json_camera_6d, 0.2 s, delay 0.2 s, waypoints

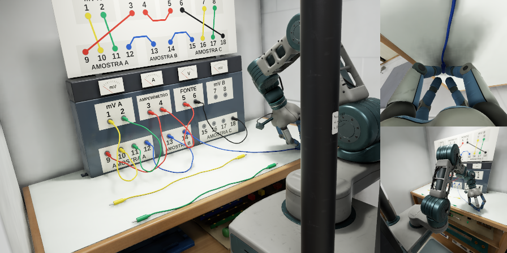R 399 53 1126, 55 79 26, 54 -58 61, 20, tips 0 -19 157, 19 0 158, 0 19 158, -19 0 157. Base. Camera 441, -10 -95 -28
{"arm": {"position": [0.399, 0.053, 1.126], "rotation": [-0.639, 0.197, 0.743, 0.537, -0.578, 0.615], "gripper": 0.020, "thumb": [0.000, -0.019, 0.157], "index": [0.019, 0.000, 0.158], "middle": [0.000, 0.019, 0.158], "ring": [-0.019, 0.000, 0.157]}, "base": [0.000, 0.000, 0.000]}

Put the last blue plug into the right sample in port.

{"arm": {"position": [0.400, 0.060, 1.129], "rotation": [-0.641, 0.191, 0.743, 0.539, -0.577, 0.614], "gripper": 0.009, "thumb": [0.000, -0.013, 0.157], "index": [0.012, 0.000, 0.158], "middle": [0.000, 0.014, 0.158], "ring": [-0.014, 0.000, 0.157]}, "base": [0.000, 0.000, 0.001]}
